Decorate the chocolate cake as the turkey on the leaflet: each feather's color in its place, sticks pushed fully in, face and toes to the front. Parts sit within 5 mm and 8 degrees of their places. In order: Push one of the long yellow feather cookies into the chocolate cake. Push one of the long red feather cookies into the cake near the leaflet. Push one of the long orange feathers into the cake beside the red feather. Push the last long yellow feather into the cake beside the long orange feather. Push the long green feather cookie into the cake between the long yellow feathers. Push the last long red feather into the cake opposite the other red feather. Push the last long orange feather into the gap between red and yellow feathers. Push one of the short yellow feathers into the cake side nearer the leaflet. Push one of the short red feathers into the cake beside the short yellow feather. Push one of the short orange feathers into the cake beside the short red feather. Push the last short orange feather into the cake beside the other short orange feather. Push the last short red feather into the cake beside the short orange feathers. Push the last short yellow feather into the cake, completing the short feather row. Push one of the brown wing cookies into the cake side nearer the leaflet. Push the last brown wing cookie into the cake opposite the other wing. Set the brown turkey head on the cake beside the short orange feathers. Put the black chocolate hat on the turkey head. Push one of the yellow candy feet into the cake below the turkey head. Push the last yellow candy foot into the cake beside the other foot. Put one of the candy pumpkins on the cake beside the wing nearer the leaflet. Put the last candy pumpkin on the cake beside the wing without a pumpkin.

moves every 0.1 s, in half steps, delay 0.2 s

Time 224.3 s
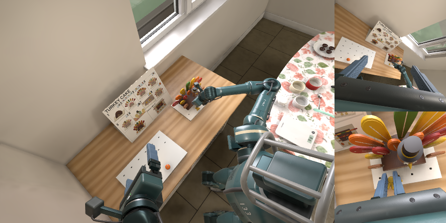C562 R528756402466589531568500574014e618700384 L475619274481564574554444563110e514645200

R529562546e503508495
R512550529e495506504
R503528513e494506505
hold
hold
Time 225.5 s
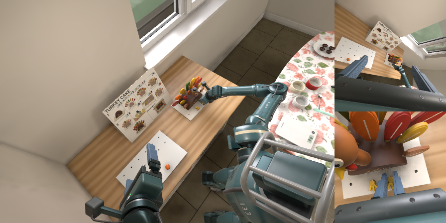C562 R539771414467589531569500573014e626702377 L475619274481564574554444563110e514645200

R500508500
R500510500
R500510500
R500512500
R500512500
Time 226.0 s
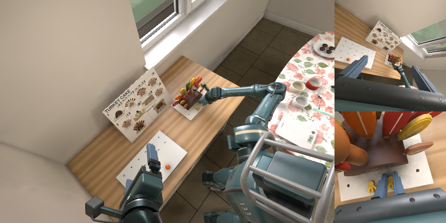C562 R538774414467589532570500572014e626702378 L475619274481564574554444563110e514645200

hold
hold
hold
R500500500502500499521
hold
hold
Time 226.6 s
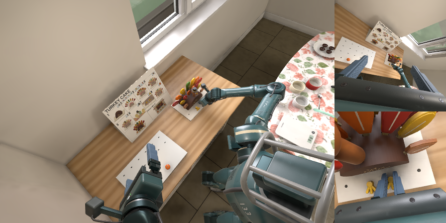C562 R538776414467589532570500572014e625702379 L475619273481564574554444563110e514645200

hold
hold
hold
R502498499
R504484492
R504468482498500501500e517496486
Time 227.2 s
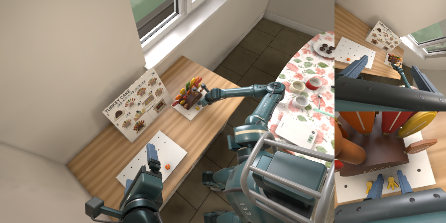C562 R538776414468589532570499572035e625702379 L475619274481564574554444563110e514645200

R486462463497500500500e505502496
R460464442e480502516
R431482425498498497500e447502542
R410502411496498495500e411508562
R401512410495500494500e379506570
